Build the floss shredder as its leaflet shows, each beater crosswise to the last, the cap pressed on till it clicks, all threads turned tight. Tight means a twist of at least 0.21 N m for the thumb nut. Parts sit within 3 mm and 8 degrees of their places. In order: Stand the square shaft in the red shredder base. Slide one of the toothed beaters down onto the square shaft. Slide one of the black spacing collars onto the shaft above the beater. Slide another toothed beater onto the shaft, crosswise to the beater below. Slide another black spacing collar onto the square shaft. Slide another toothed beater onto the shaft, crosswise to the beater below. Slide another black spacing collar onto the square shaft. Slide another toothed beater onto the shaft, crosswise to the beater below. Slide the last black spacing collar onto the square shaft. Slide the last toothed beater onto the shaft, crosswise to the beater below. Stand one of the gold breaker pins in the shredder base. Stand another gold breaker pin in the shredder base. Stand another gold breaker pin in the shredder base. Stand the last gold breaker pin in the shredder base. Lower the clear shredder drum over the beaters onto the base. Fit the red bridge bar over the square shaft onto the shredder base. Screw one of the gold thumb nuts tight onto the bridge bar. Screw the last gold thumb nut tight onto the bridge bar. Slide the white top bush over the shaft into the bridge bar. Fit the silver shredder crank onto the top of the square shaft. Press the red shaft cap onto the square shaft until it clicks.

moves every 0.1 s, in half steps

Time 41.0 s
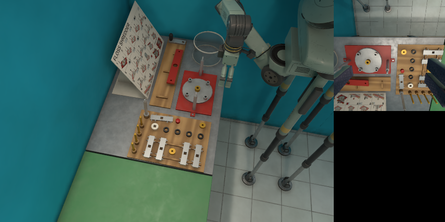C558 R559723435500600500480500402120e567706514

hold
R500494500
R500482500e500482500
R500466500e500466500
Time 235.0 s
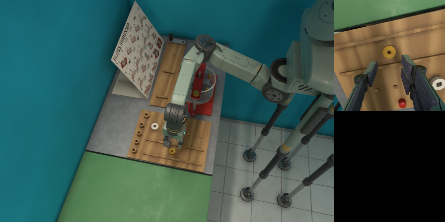C558 R507785386500600501408500538044e538727471

R489512479498486502500
hold
R500500500
hold
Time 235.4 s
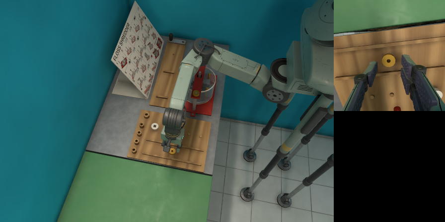C558 R506787384500600500405500532044e537728469

hold
hold
R500518502e496518499
R500536502e496526503
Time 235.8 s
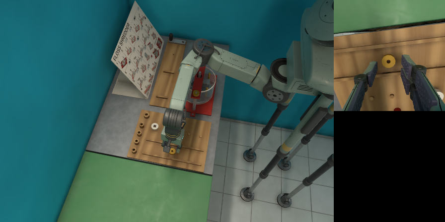C558 R506789384500600500405500533044e537729469

R502540500500500498500
R502530500
R502518500
R500514500
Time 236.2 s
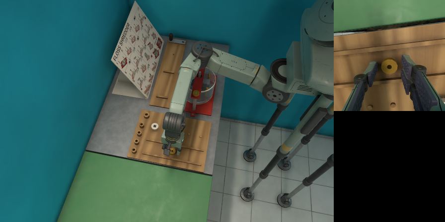C558 R506795384500600500405500533044e536733469

hold
R500502500
R500500500500500500477
hold
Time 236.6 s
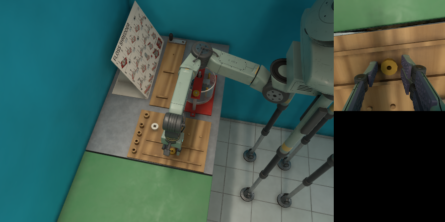C558 R506795384500600500405500533041e536733469

hold
hold
hold
hold
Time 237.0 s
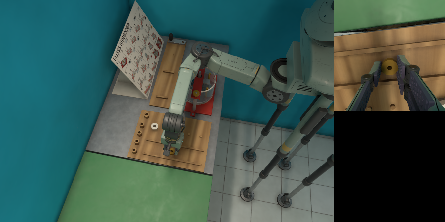C558 R506795384500600500405500533028e536733469

hold
hold
R500478502500500500490
R503454508
R511438531500494500500
